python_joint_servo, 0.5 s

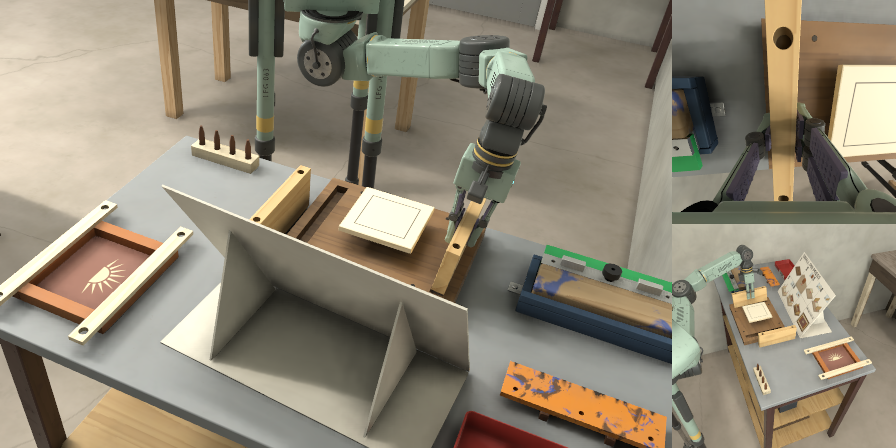R joints -58 104 79 72 73 104 11, 777 184 89, -2 -11 -99, -48 -87 11, 21. Torso joints 574. Base. Camera 1633 -149 792, -78 11 -62, 9 99 6
arm.servo_j([-1.013, 1.812, 1.373, 1.253, 1.278, 1.812, 0.184])
arm.gripper.move(0.021)
torso.move(0.574)
base.move(0.000, 0.000, 0.000)

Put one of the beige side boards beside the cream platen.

arm.servo_j([-1.052, 1.835, 1.385, 1.391, 1.340, 1.757, 0.117])
arm.gripper.move(0.000)
